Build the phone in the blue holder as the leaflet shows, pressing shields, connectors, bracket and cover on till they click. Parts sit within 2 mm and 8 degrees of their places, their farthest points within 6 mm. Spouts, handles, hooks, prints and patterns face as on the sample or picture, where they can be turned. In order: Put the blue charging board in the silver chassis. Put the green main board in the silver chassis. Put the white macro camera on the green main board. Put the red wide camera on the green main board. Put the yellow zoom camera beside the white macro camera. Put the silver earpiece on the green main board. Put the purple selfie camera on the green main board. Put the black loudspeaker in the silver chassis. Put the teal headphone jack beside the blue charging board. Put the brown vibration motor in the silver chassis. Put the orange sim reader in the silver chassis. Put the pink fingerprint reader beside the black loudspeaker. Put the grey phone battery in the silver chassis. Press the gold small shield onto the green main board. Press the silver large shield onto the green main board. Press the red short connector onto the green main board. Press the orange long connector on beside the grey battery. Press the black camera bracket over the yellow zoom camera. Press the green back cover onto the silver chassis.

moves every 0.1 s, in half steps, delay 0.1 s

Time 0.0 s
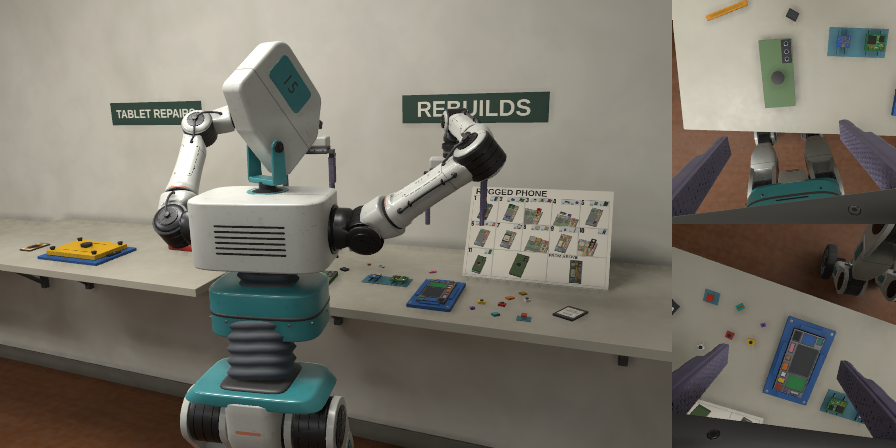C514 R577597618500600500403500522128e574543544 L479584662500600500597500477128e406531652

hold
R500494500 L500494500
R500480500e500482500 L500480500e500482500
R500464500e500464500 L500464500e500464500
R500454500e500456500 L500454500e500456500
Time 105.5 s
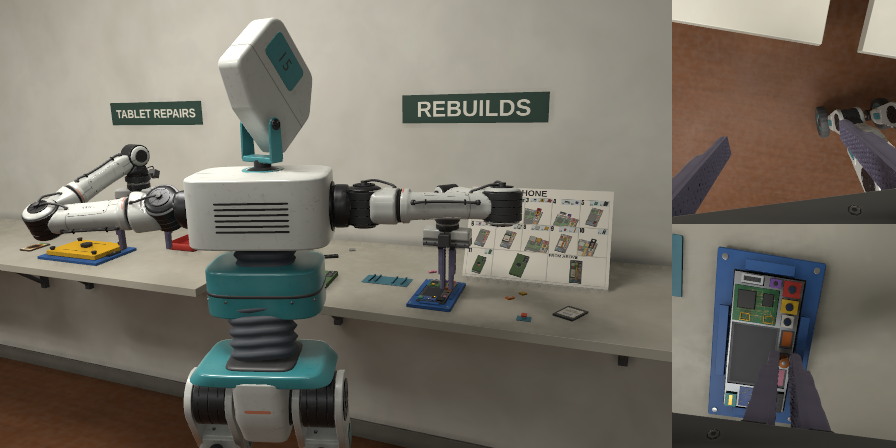C514 R576650637500600500592500461012e592574565 L360615650500600500599500490128e319579595

R500514500
R500510500
R500508500
hold
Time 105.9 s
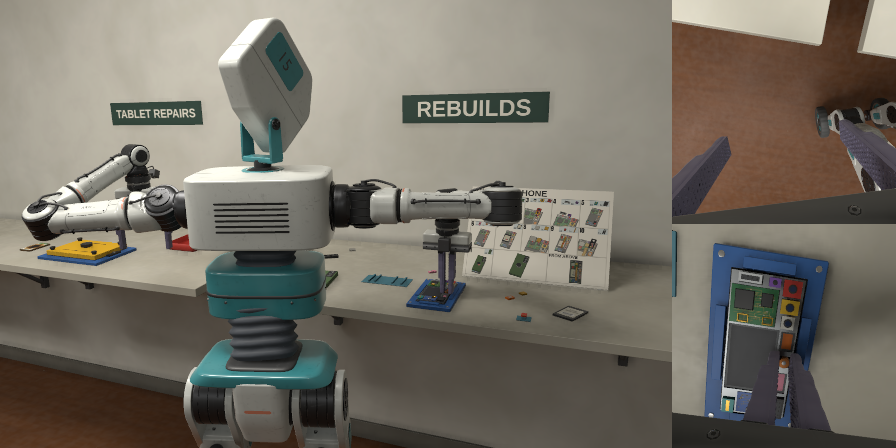C514 R576652637500600500592500461012e592574565 L360615650500600500599500490128e319579595

hold
hold
R499502502
R499500502500500500506
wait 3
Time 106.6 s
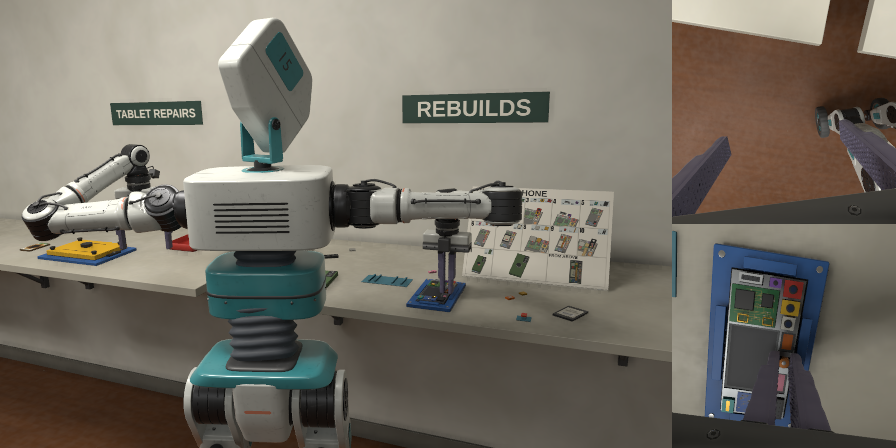C514 R576652638500600500592500461017e592574565 L360615650500600500599500490128e319579595

R500498500
R500494500
R500488500
R503476499
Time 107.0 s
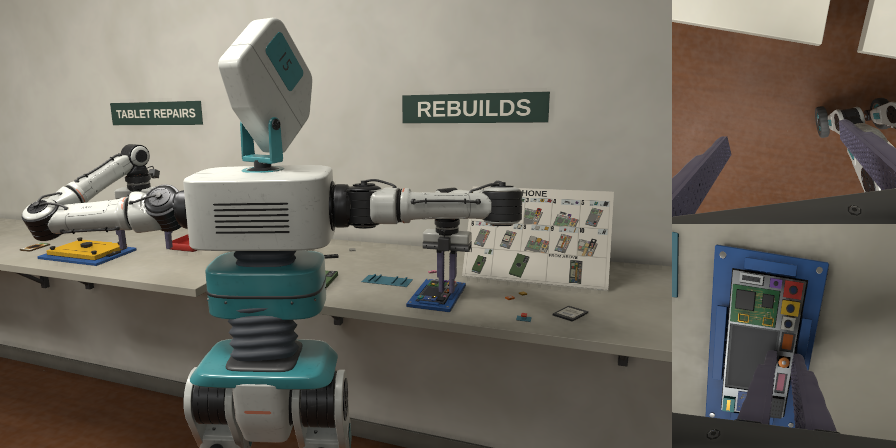C514 R576652638500600500592500461018e592574565 L360615650500600500599500490128e319579595

R505464498500504500500
R520464498499514502500e498506488
R544472495499526502505e497506486
R578486492500542500500e497502481
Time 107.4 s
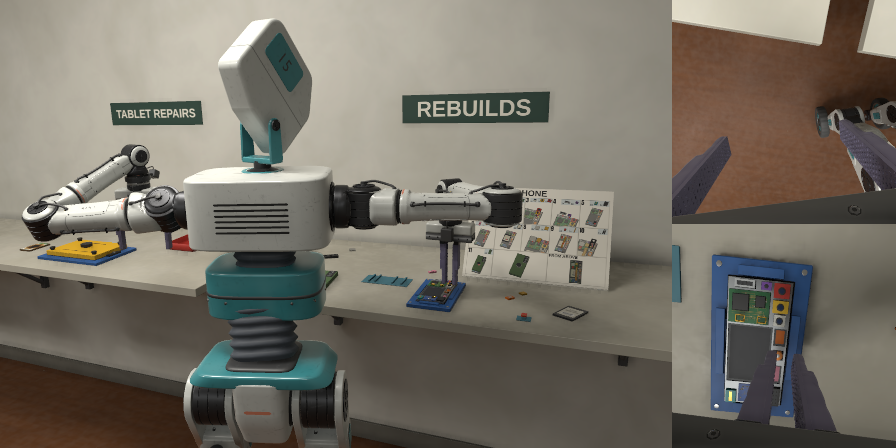C514 R578645637500600500590500457018e592574564 L360615650500600500599500489128e319580595

R604498486500554500511e497500481
R620510484500558500500e498500488
R624518486500558500500e500500500
R613528486499554497500e504500511
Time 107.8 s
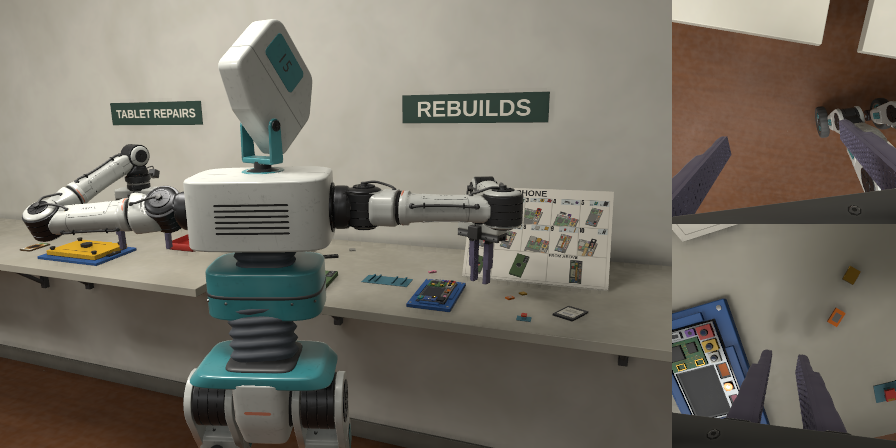C514 R602645634499600500564501423029e591574560 L360615650500600500599500490128e319580595

R590532489499548497500e503500514
R557524494499532497500e502500512
R529514497501516498500e502500505
R511506500501506498500e500500500
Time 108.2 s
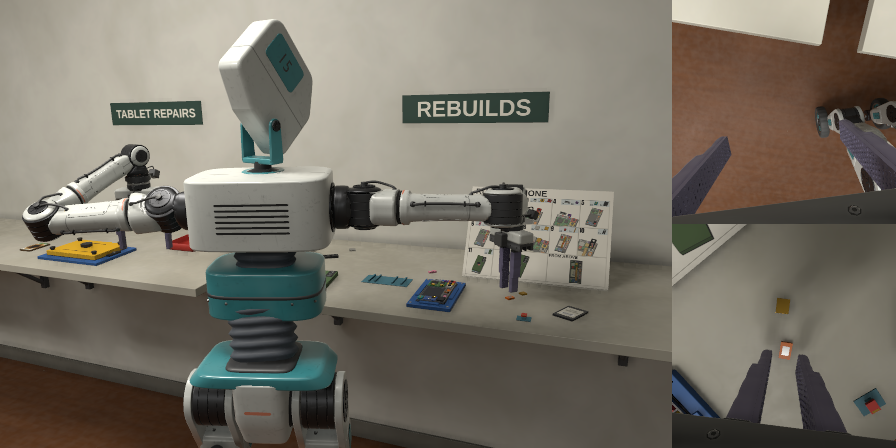C514 R619650632499600500538500407029e592574563 L360615650500600500599500490128e319580595

Re500500500
hold
hold
R500512500
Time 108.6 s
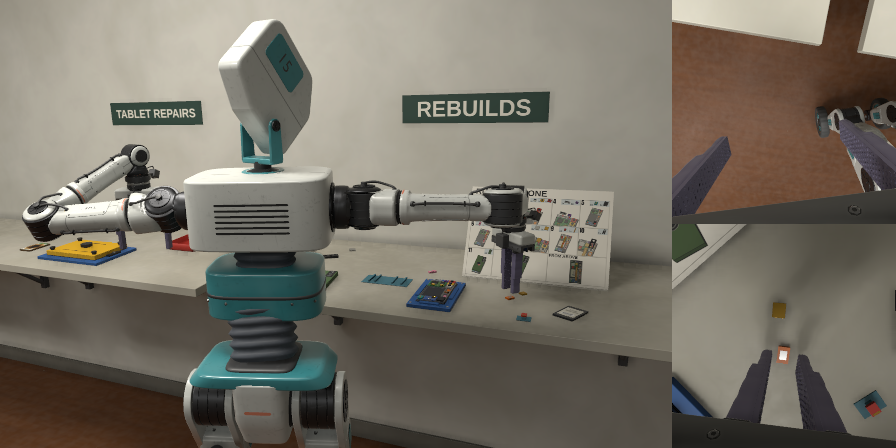C514 R619651632499600500536500407029e592574563 L360615650500600500599500490128e319580596

R500524500
R499526502500498500500
R499520502
R497512501500498500500
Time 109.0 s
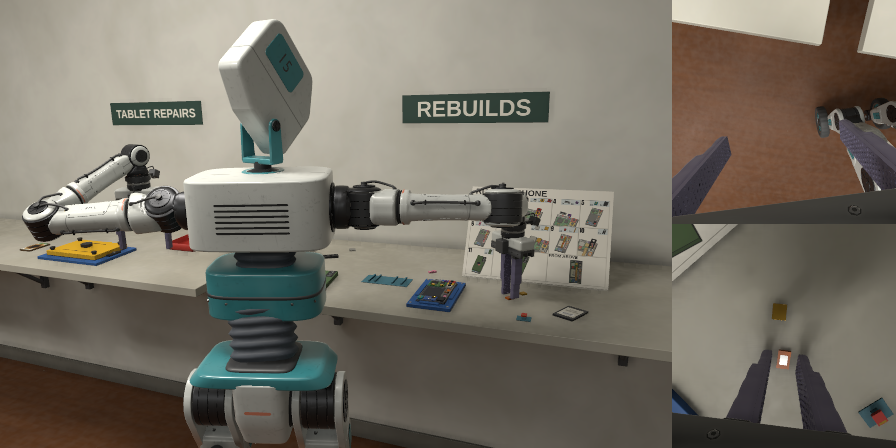C514 R619655633500600500537500407029e592574564 L360615650500600500599500490128e319580596

R500506500
R500504500
hold
hold
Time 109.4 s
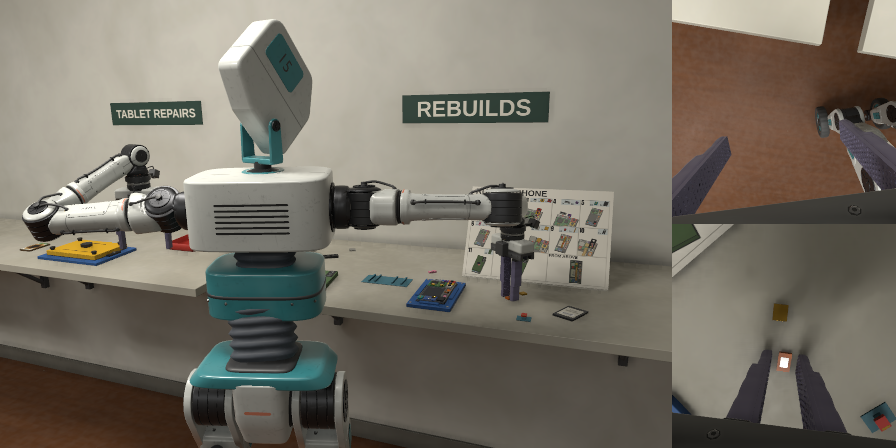C514 R619656633500600500538500407029e592574564 L360615650500600500599500490128e319580596

R500498500500500500481
hold
R500500500
hold
hold
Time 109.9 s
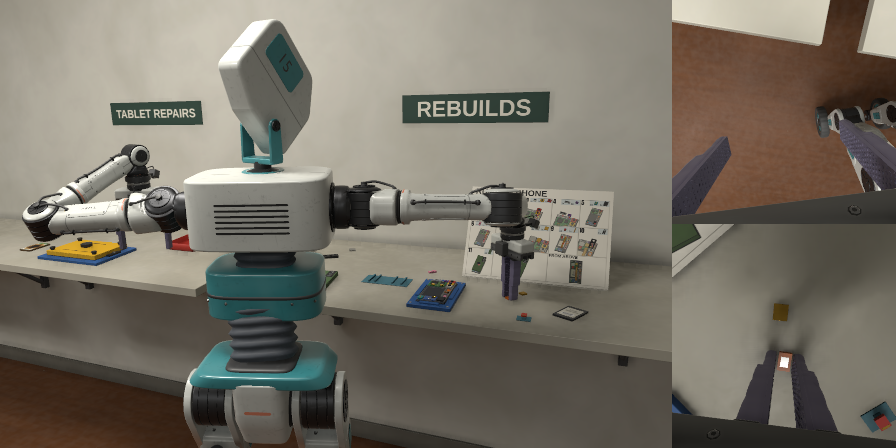C514 R619656633500600500538500407014e592574564 L360615650500600500599500490128e319580596

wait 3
R500494500
R500486500
R500470500
R496458500501496498500
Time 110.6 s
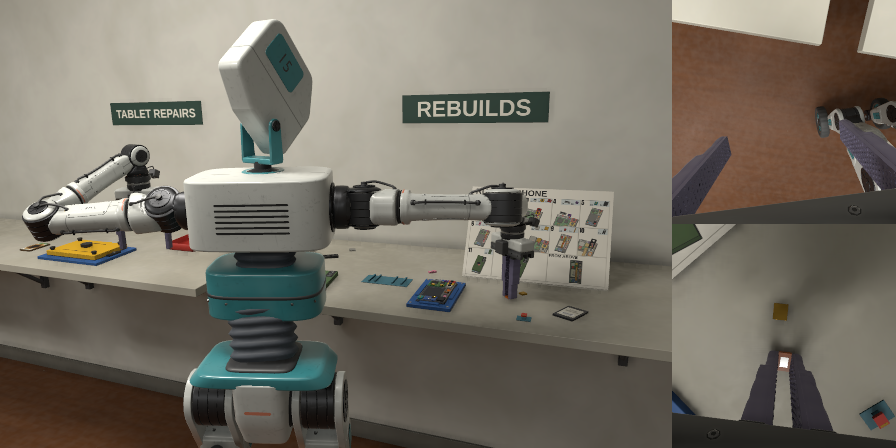C514 R619655633500600500538500407014e592574564 L360615650500600500599500490128e319580596

R481454505498486499500
R458456510498474499500
R428470519500460500500
R402484525499450502500
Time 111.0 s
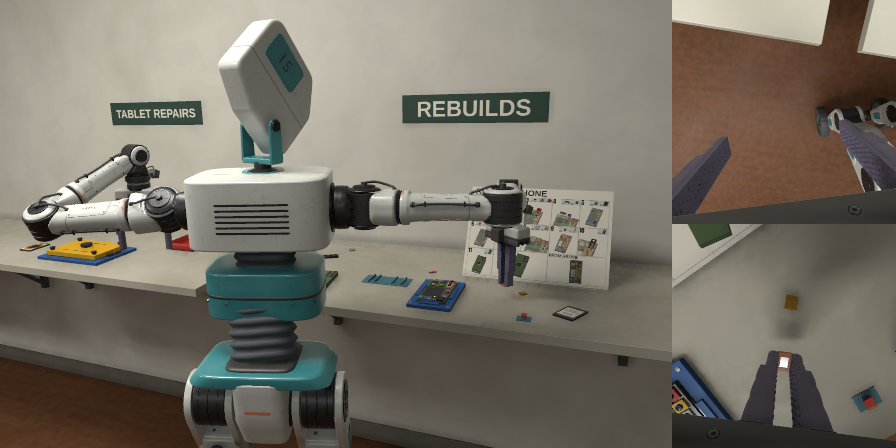C514 R616647633500600500544500410014e592574562 L360615650500600500599500490128e319580596

R386500527499444502500
R381510529499444502500
R393518526499446502500
R415524520501452503500
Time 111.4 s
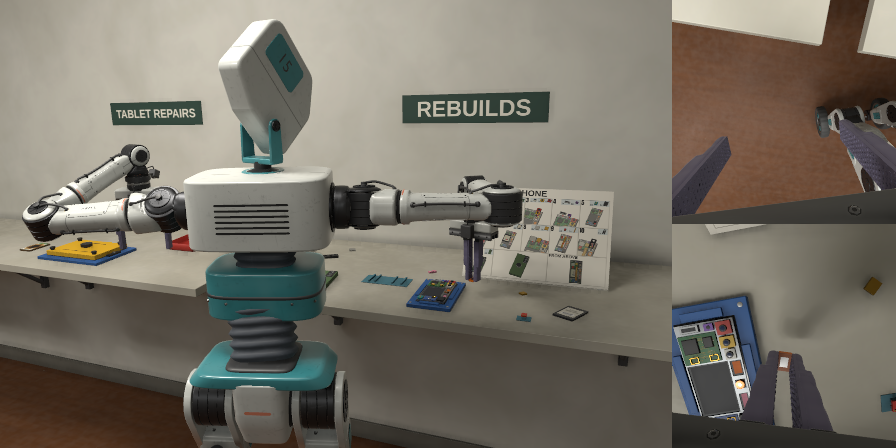C514 R594644639501600500575499434014e592574565 L360615650500600500599500490128e319580596

R446520514501468503500
R473512506499484502500
R490506502
hold
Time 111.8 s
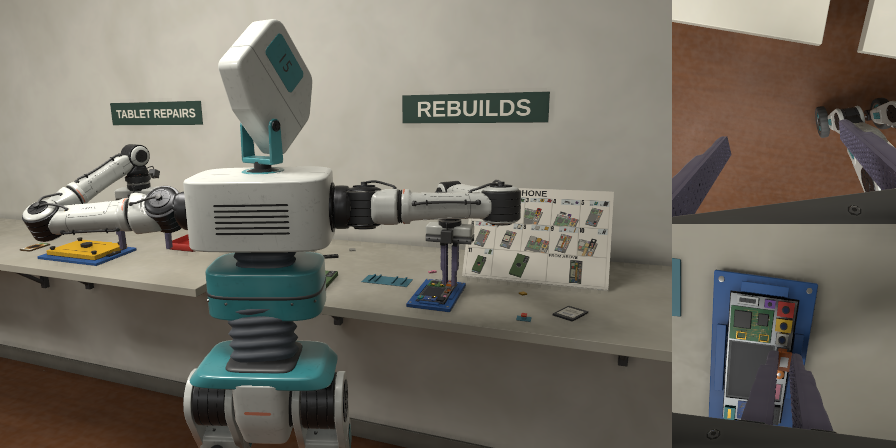C514 R578648643500600500592500460014e593574570 L360615650500600500599500489128e319580596

hold
hold
R502508501
R502516501
R500516500
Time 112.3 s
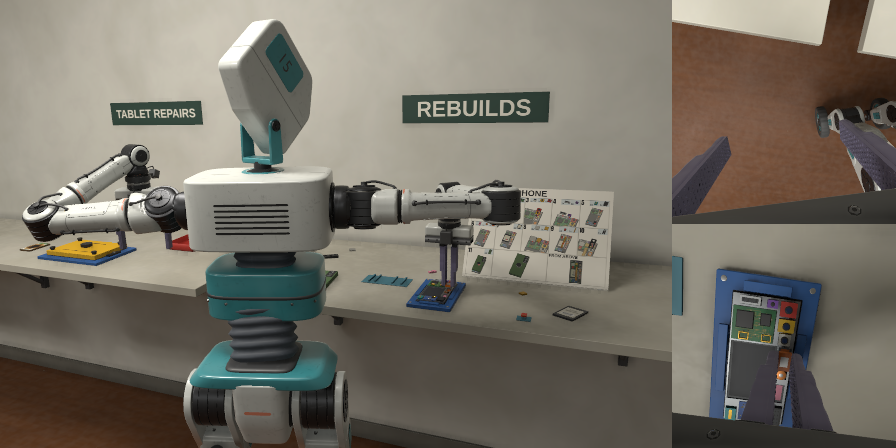C514 R578649643500600500592500460014e593574570 L360615650500600500599500490128e319580596

R499512502
R499510502
R502508501
hold
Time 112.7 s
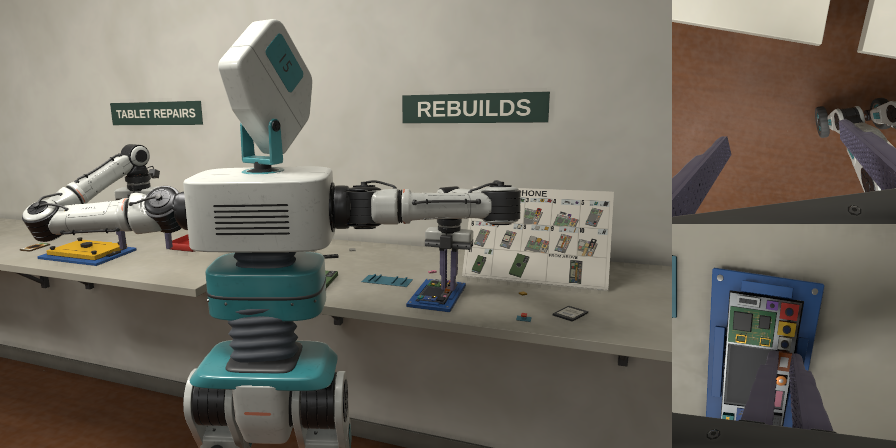C514 R578652643500600500592500460014e593574570 L360615650500600500599500490128e319580596

hold
hold
R500502500
R500500500500500500510
R500500500500500500505
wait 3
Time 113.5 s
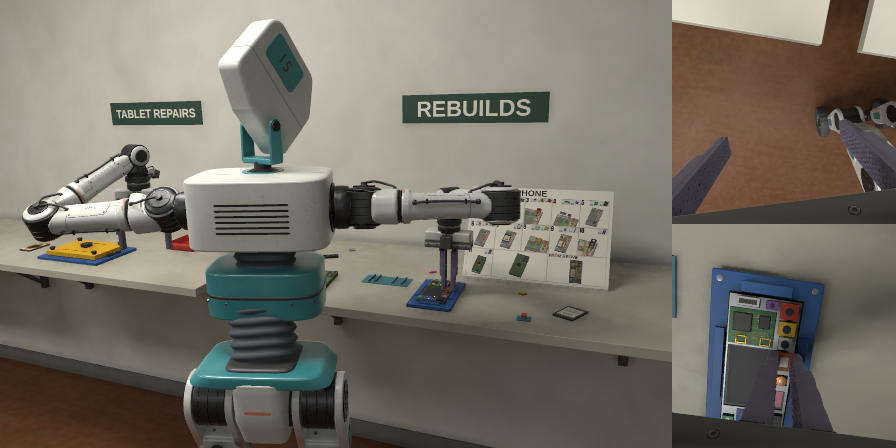C514 R578652643500600500592500460022e593574570 L360615650500600500599500490128e319580596

hold
hold
R500494500
R502486501
R502474501
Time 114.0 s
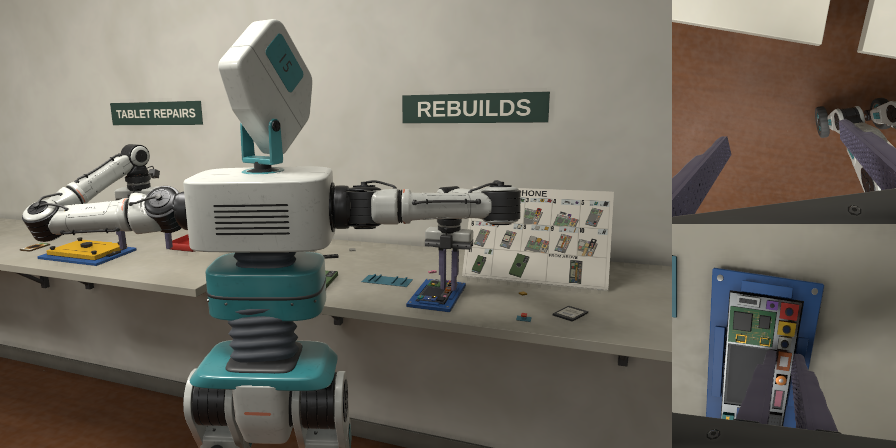C514 R578651643500600500592500460019e593574570 L360615650500600500599500490128e319580596

R500466504500502500500
R497466518500512500500
R497472538500522500503
R497486568500534500500
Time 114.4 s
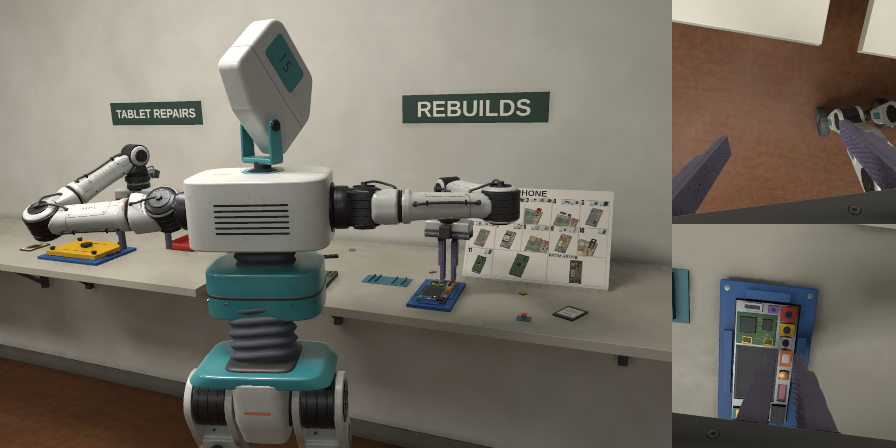C514 R578645646500600500589500454019e593574571 L360615650500600500599500490128e319580596

R494496593500546500506
R492500610500550500500
R491502616501552498503
R493510617501552498500e473506608
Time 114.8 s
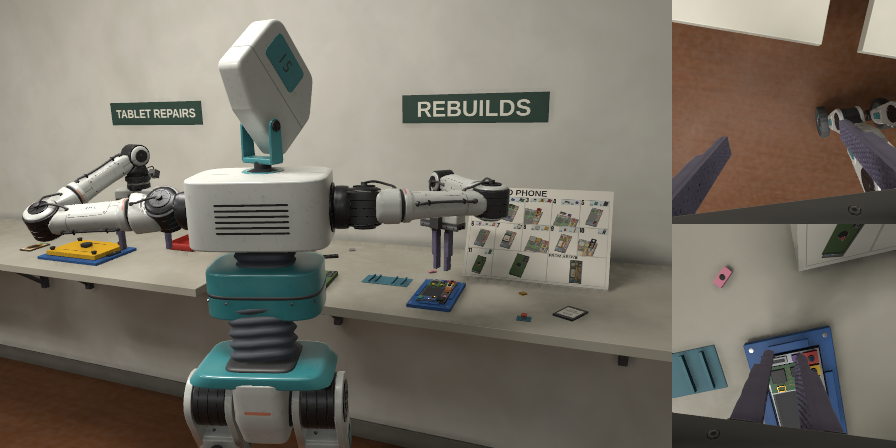C514 R576643667500600499569500427028e593577590 L360615650500600500599500490128e319580596

R493518612503550499500e465504607
R494526600503546499500
R495532581503542499500
R497524551503528499500
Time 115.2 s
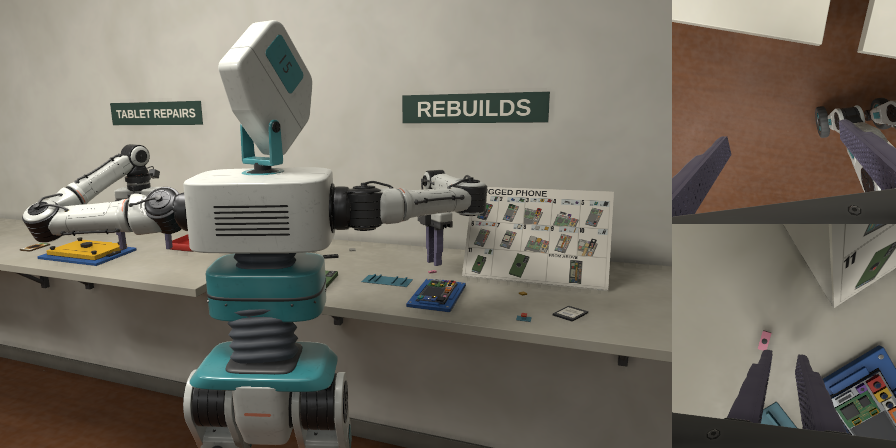C514 R575648690499600499537499407028e585578613 L360615650500600500599500490128e319580596

R500514524501514498500
R502506510501506498500
R501502503
hold
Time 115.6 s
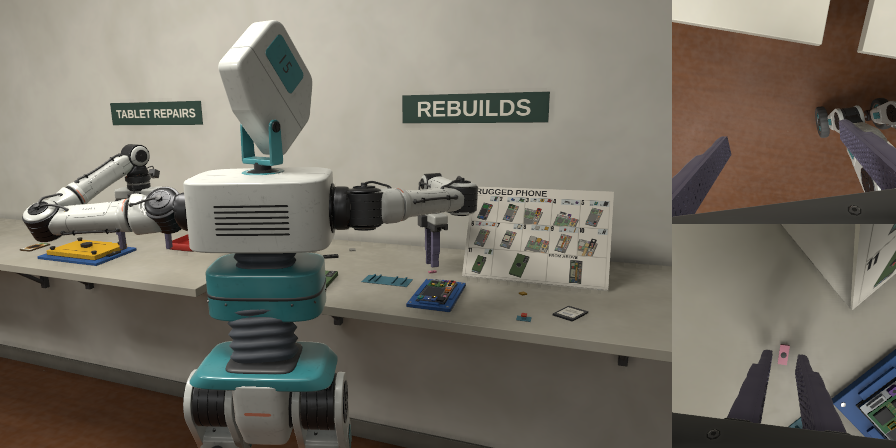C514 R574651695500600499527499404028e581580621 L360615650500600500599500490128e319580596

hold
hold
hold
R500512500
R500524500
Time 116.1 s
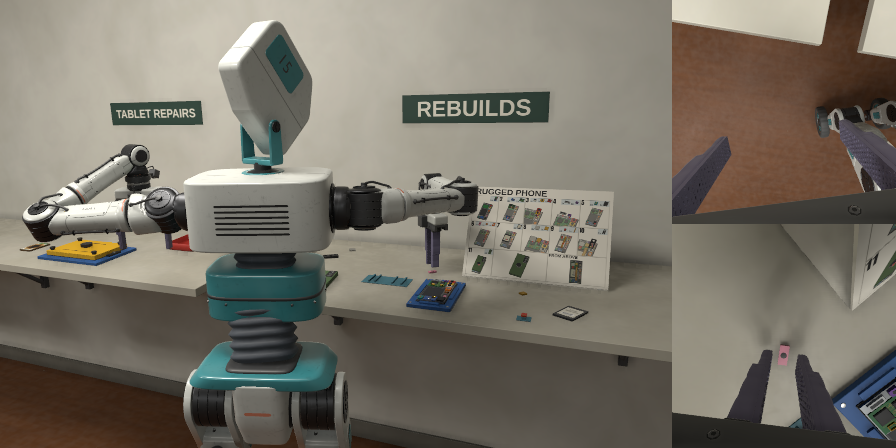C514 R574651695500600500527500404028e581580620 L360615650500600500599500490128e319580596

R500526500
R500520500
R500512500
R500508500
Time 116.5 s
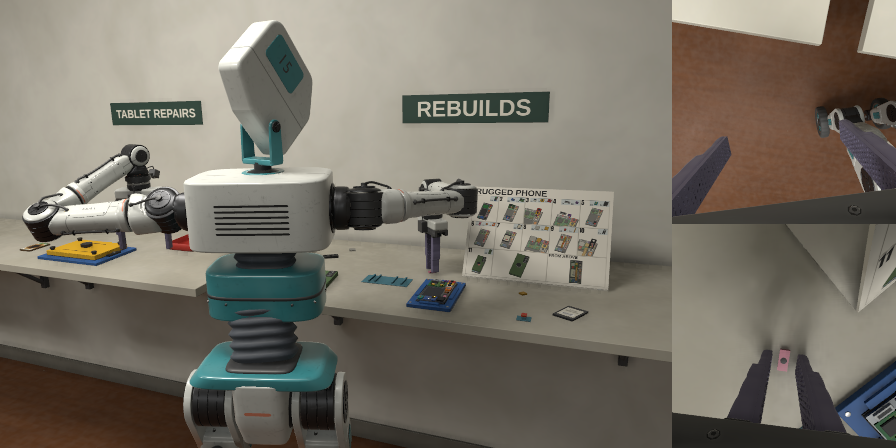C514 R575655695500600500527500404028e581582620 L360615650500600500599500490128e319580596

hold
hold
R500500500502500501480
hold
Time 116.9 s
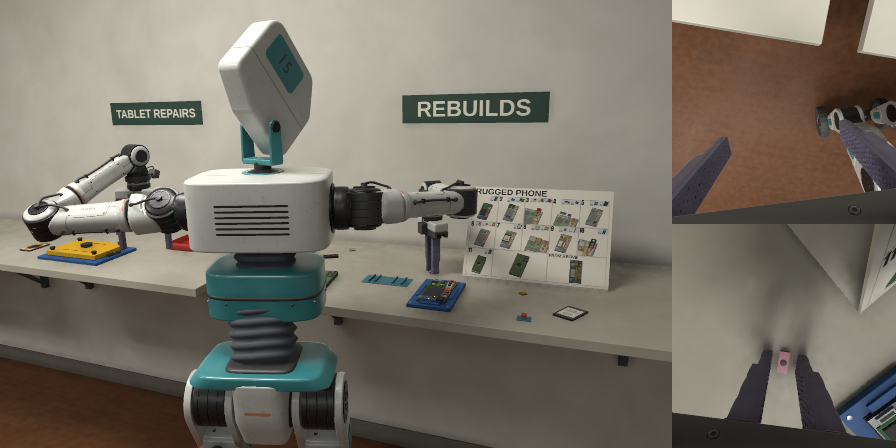C514 R575656695500600500527500404028e581582621 L360615650500600500599500490128e319580596

hold
hold
hold
hold
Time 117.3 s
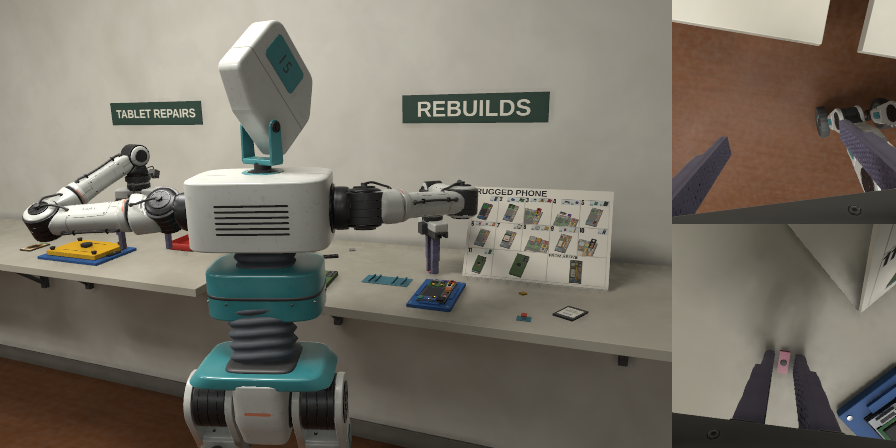C514 R575656695500600500527500404012e581582620 L360615650500600500599500490128e319580596

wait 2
R500494500
R500486500
R500470500
R500458496500498500500
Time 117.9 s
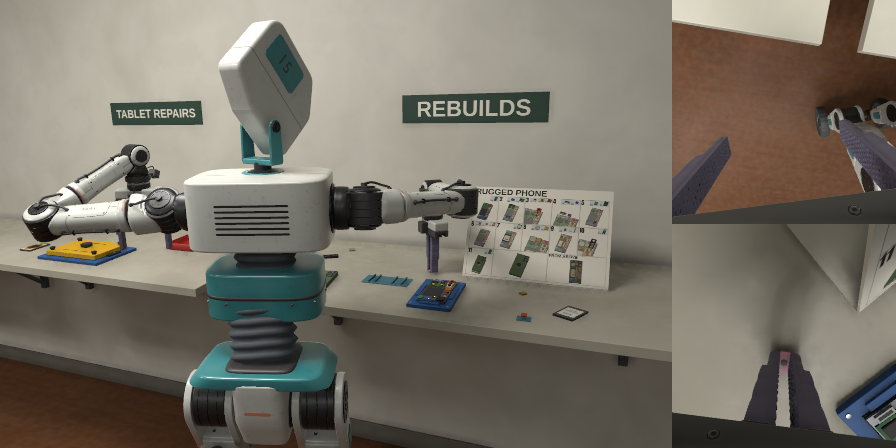C514 R575655695500600500527500404011e581582620 L360615650500600500599500490128e319580596

R499452478498488499500
R499456452498476499500
R499470417500464500500
R497484385500456500500
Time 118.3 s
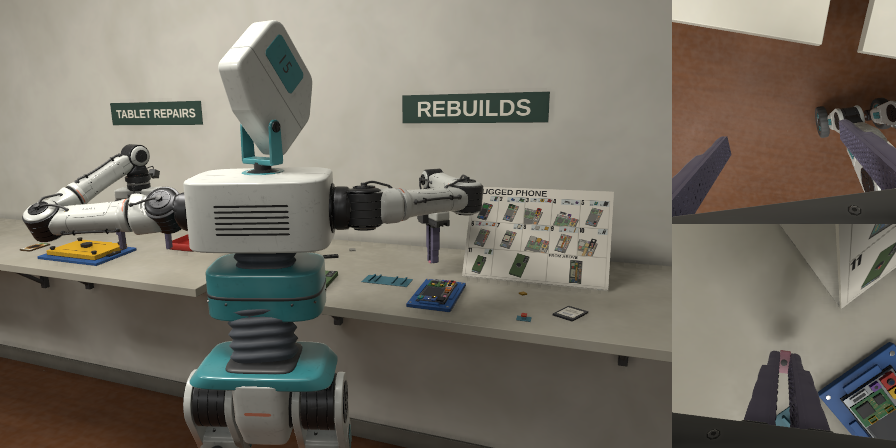C514 R574647691500600500534500406011e584578615 L360615650500600500599500490128e319580596

R495494365499450502500
R495500356497448501500
R496506354497448501500
R496512359497448501500
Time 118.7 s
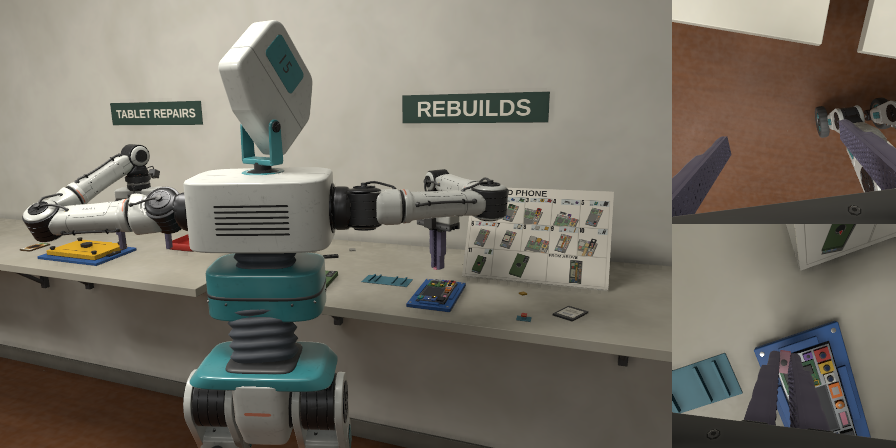C514 R574643662501600501567500426011e593577589 L360615650500600500599500490128e319580596

R496520374497452501500
R495526400497458501500
R497520437497472501500
R498512469499486502500
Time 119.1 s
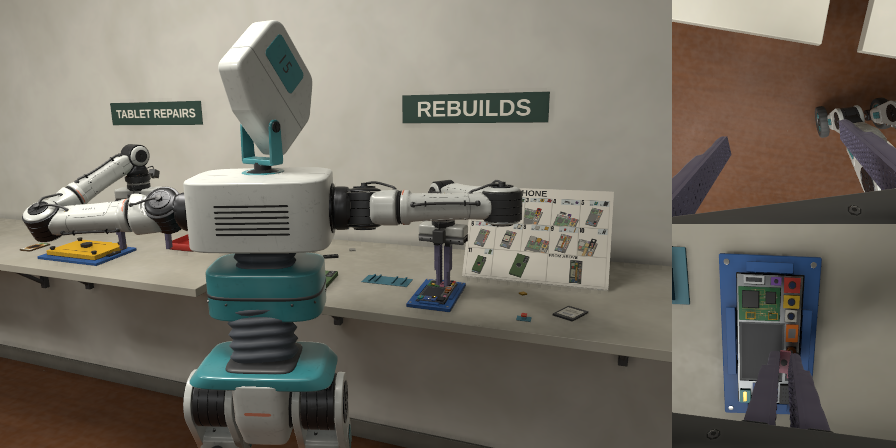C514 R573647635501600501589500454011e592573562 L360615650500600500599500490128e319580596

R500506489499494502500
hold
hold
R500508500
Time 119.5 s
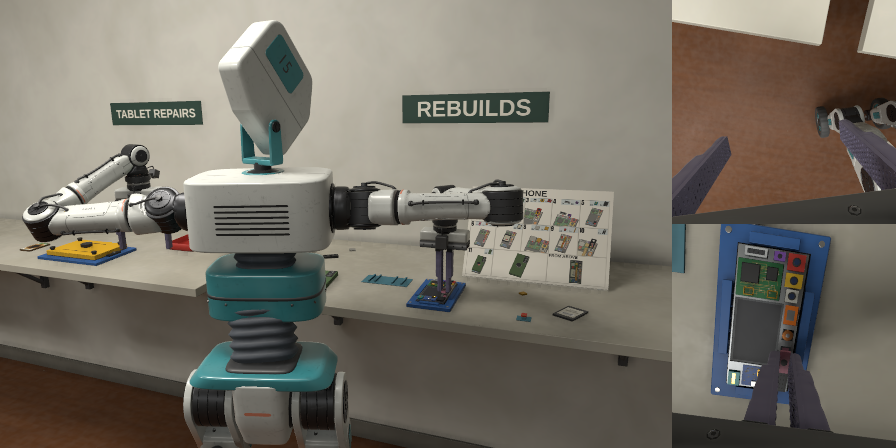C514 R573649631500600501592500460011e591572558 L360615650500600500599500490128e319580596

R500516500
R500518500
R502514501
R502510501
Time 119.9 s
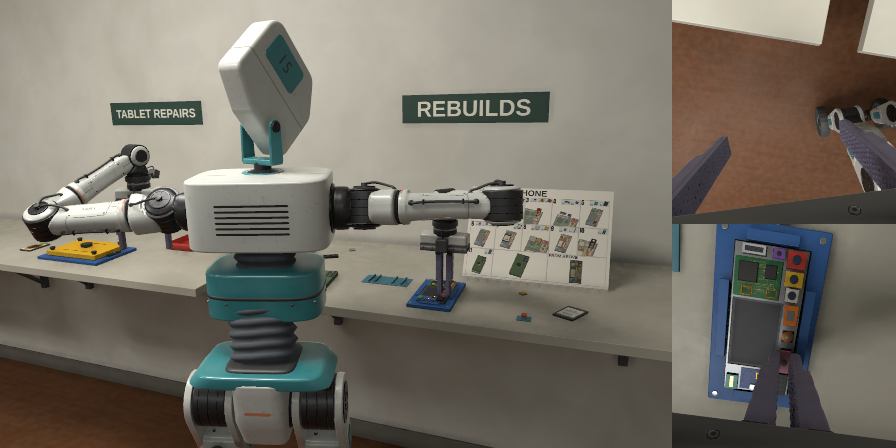C514 R573651631500600500592500460011e591572559 L360615650500600500599500490128e319580596

R500508500
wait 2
R498502499
R498500499500500500505
hold
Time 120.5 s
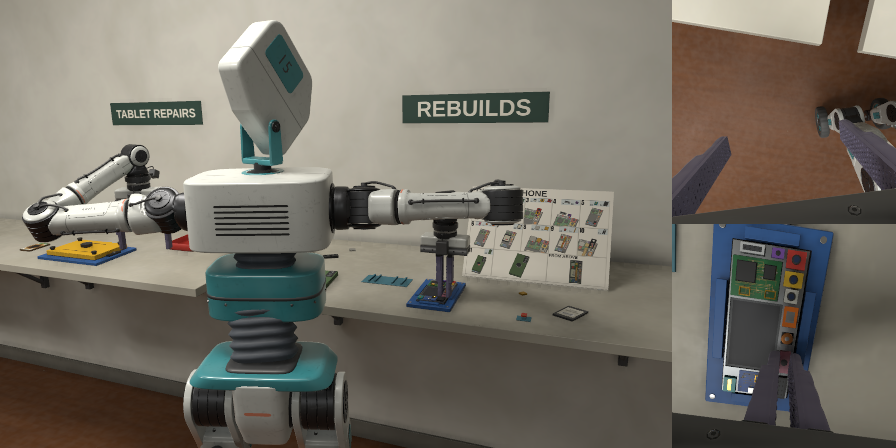C514 R573652631500600500592500460011e591572559 L360615650500600500599500490128e319580596

R500500500
hold
R500498500
R500494500
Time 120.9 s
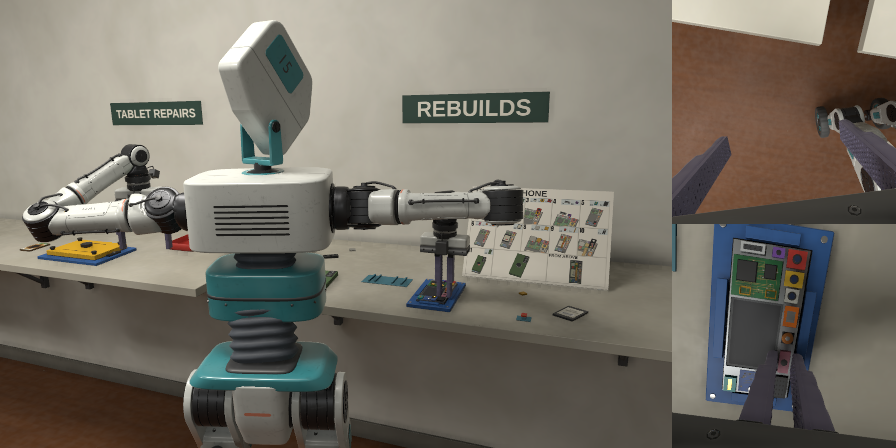C514 R573652631500600500592500460016e591572559 L360615650500600500599500490128e319580596

R500488500
R500474500
R504464500500502500500
R520466494500506500500e497506486
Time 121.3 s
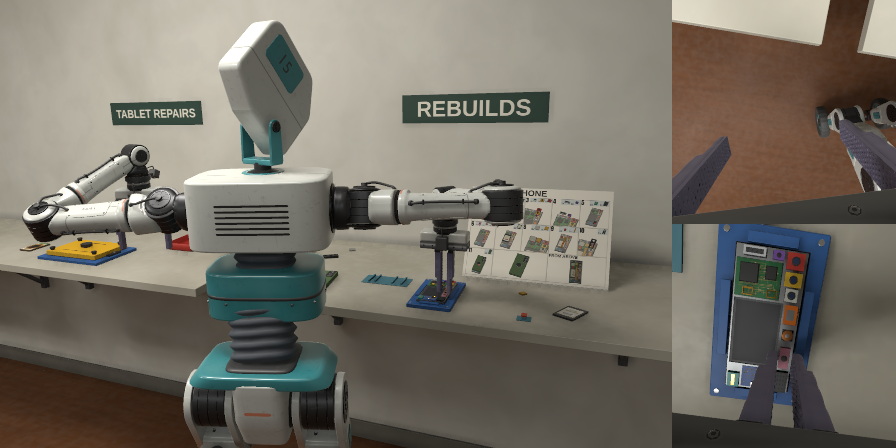C514 R573648631500600500592500460016e591572558 L360615650500600500599500490128e319580596

R539474484500508500518
R568486475500512500500
R592496464498518499536
R607498459500520500500
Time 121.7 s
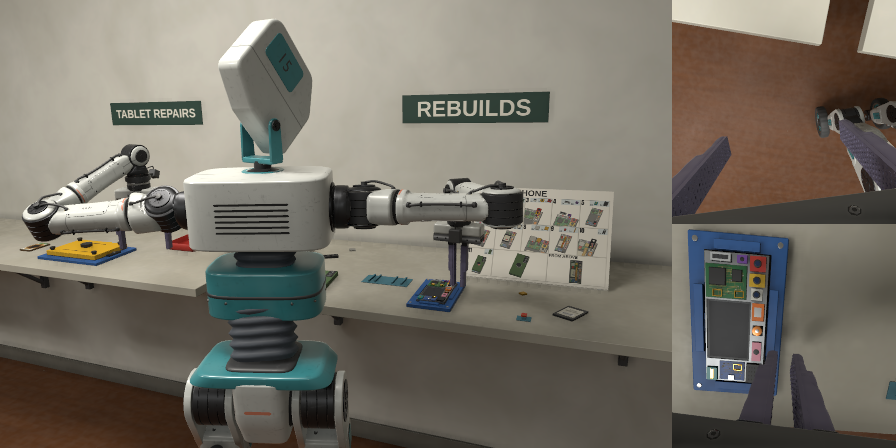C514 R584643627500600500588500453016e589572553 L360615650500600500599500490128e319580595

R614500458500518500540e488502468
R617500457498518499529
R617500457498520499500
R618500455501520498500
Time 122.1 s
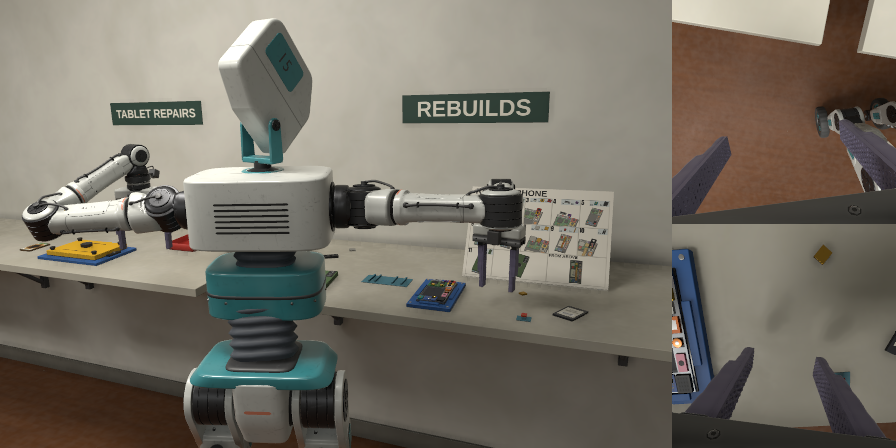C514 R606643618499600500582501442070e587571546 L360615650500600500599500490128e319580595

R618502455501518498500
R617510457499518497500e510508522
R613518460499520497500e514514532
R599526467499518497500
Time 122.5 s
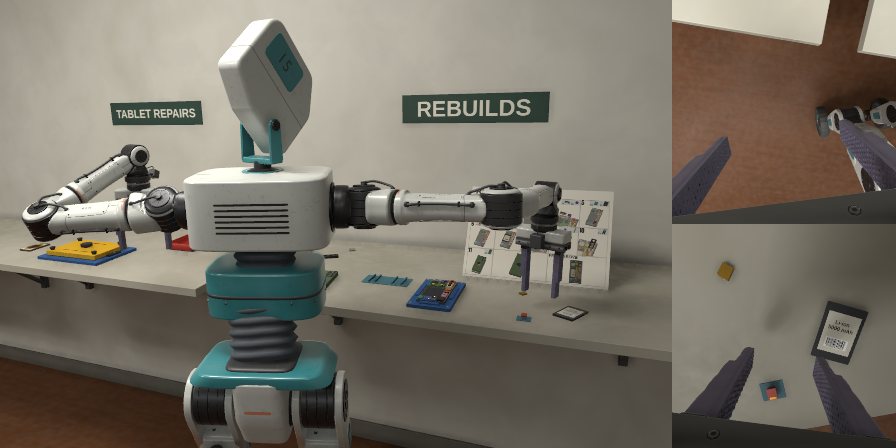C514 R631644608499600500572501431070e587571548 L360615650500600500599500490128e319580595

R579530473499516497500
R551524483499510497500
R527514492499504497500
hold
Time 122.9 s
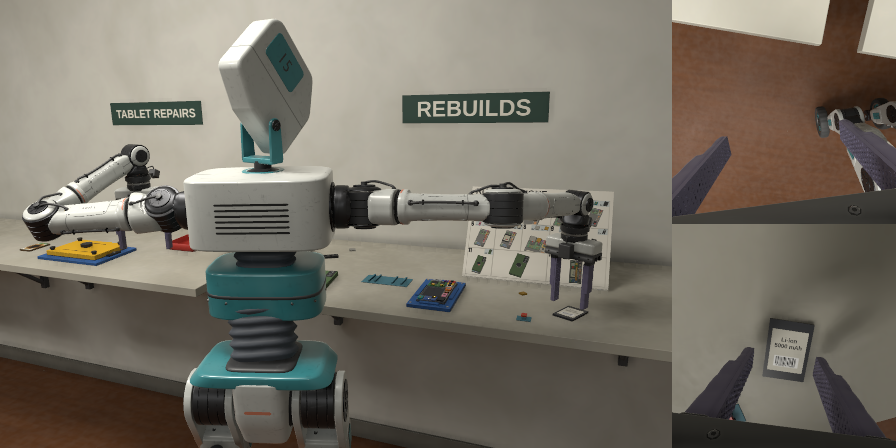C514 R649650602499600500563501423070e590573556 L360615650500600500599500490128e319580595

R502502501
R500500500501502498500
R500500500
hold
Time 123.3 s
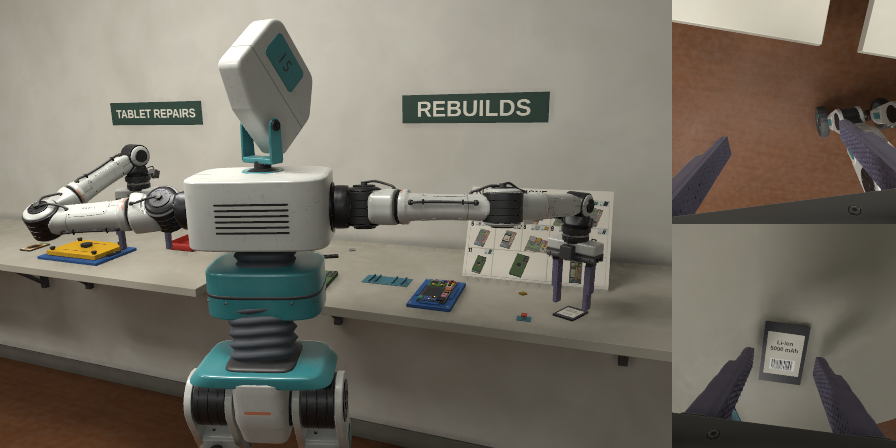C514 R650650601500600500563500422070e591573557 L360615650500600500599500490128e319580595

hold
hold
R499514502
R499526502
R502524501
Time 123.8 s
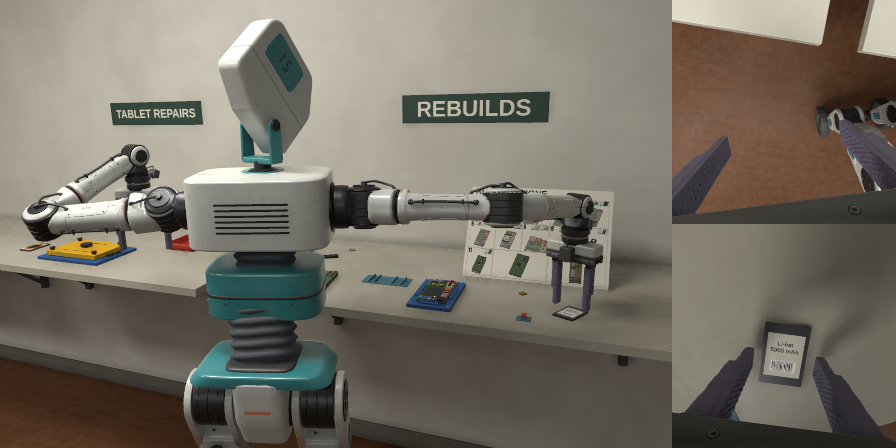C514 R650651602500600500563500422070e591573557 L360615650500600500599500490128e319580595

R502518501
R500512500
R499508502
hold
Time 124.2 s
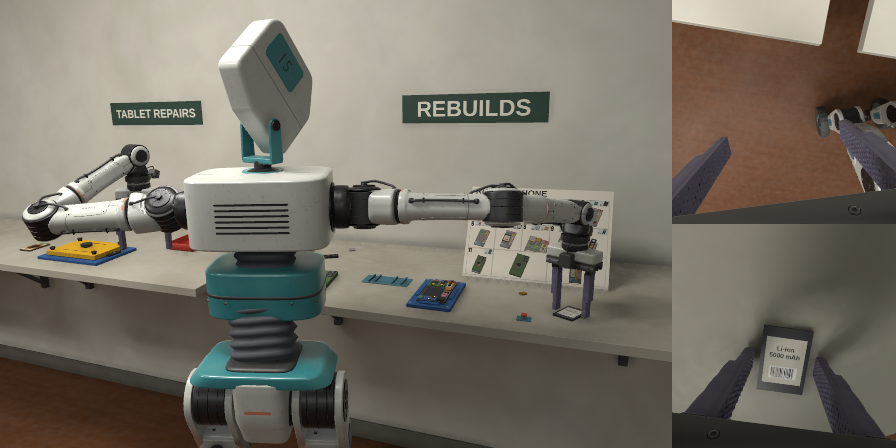C514 R650656602500600500563500422070e591573558 L360615650500600500599500490128e319580595

hold
R500500500500498500481
hold
hold
